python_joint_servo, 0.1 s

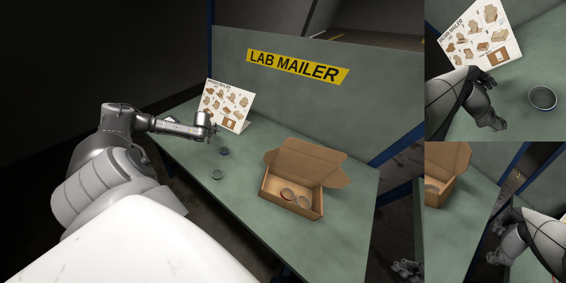R joints 16 77 -53 134 15 -62 81, 487 -348 978, 0 0 -100, 100 -9 0, 50, tips 13 18 134, 25 84 136, 7 84 135, -11 84 131. L joints 21 75 -51 106 26 -55 84, 584 506 941, -1 0 -100, -89 -45 1, 83, tips 11 -1 134, 25 -101 136, 6 -101 136, -11 -101 131. Torso joints 866. Base. Camera 113 56 1566, 51 48 -72, 69 -73 0
right.servo_j([0.273, 1.341, -0.923, 2.333, 0.266, -1.086, 1.422])
right.gripper.move(0.050)
right.move_thumb(0.013, 0.018, 0.134)
right.move_index(0.025, 0.084, 0.136)
right.move_middle(0.007, 0.084, 0.135)
right.move_ring(-0.011, 0.084, 0.131)
left.servo_j([0.370, 1.305, -0.887, 1.858, 0.462, -0.961, 1.458])
left.gripper.move(0.083)
left.move_thumb(0.011, -0.001, 0.134)
left.move_index(0.025, -0.101, 0.136)
left.move_middle(0.006, -0.101, 0.136)
left.move_ring(-0.011, -0.101, 0.131)
torso.move(0.866)
base.move(0.000, 0.000, 0.000)

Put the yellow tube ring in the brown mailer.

right.move_index(0.025, 0.083, 0.135)
left.servo_j([0.390, 1.298, -0.880, 1.714, 0.522, -0.860, 1.380])
left.gripper.move(0.084)
